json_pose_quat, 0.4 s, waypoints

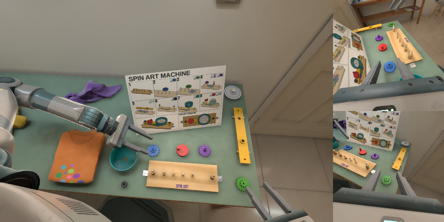R 461 -365 114, 58 59 -56, 71 -70 -1, 58. L 408 81 71, 24 -75 -62, -95 -31 0, 58. Base. Camera 217 -143 832, 43 27 -86, 52 -86 -2
{"right": {"position": [0.461, -0.365, 0.114], "rotation": [0.182, -0.816, -0.338, -0.432], "gripper": 0.058}, "left": {"position": [0.408, 0.081, 0.071], "rotation": [0.255, 0.728, -0.530, 0.353], "gripper": 0.058}, "base": [0.000, 0.000, 0.000]}

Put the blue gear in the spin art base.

{"right": {"position": [0.472, -0.352, 0.064], "rotation": [0.177, -0.820, -0.364, -0.403]}, "left": {"position": [0.408, 0.081, 0.072], "rotation": [0.259, 0.726, -0.533, 0.350]}, "base": [0.000, 0.000, -0.001]}
